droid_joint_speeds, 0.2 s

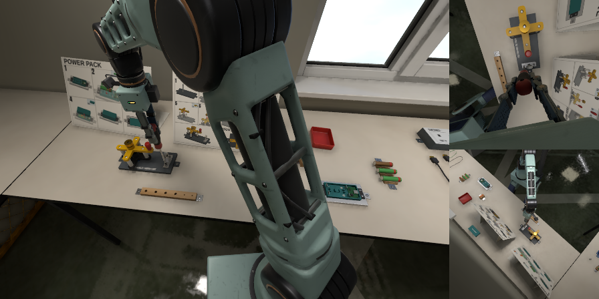R joints -38 28 0 84 0 69 132, 450 330 993, -1 0 -100, 100 -7 -1, 30. Torso joints 294. Base. Camera -2 130 1427, 65 -4 -76, -6 -100 0

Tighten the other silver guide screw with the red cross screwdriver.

[0.29, 0.00, 0.39, 0.01, -0.19, -0.01, -2.00, 0.99, 0.000, 0.000, 0.000, 0.00]
